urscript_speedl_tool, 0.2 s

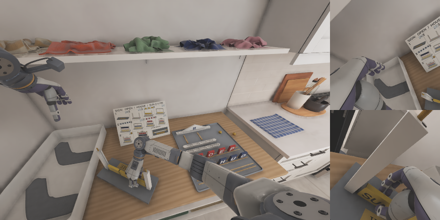R -153 683 283, -3 100 -2, -36 -3 -93, 25, tips 15 27 125, 24 67 126, 6 66 125, -10 41 61, -21 39 55. L -386 234 342, 0 100 0, 37 0 -93, 96, tips 15 12 123, 21 -106 124, 4 -106 125, -13 -107 122, -28 -104 102. Base. Head -22 35. Camera 745, 0 57 82, 100 0 0

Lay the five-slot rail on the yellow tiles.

speedl(in_tool([0.000, 0.003, -0.067, 0.00, 0.00, 0.00]), a=5) # right
rq_move(187) # right
set_thumb([0.000, 0.000, 0.000]) # right
set_index([0.000, 0.000, 0.000]) # right
set_middle([0.000, 0.000, 0.000]) # right
set_ring([0.000, -0.001, 0.005]) # right
set_little([-0.002, 0.004, 0.012]) # right
speedl(in_tool([0.000, 0.000, 0.000, 0.00, 0.00, 0.00]), a=5) # left
rq_move(0) # left
set_thumb([0.000, 0.000, 0.000]) # left
set_index([0.000, 0.000, 0.000]) # left
set_middle([0.000, 0.000, 0.000]) # left
set_ring([0.000, 0.000, 0.000]) # left
set_little([0.000, 0.000, 0.000]) # left
set_base([0.000, 0.000, 0.00])
set_head([0.00, 0.00])
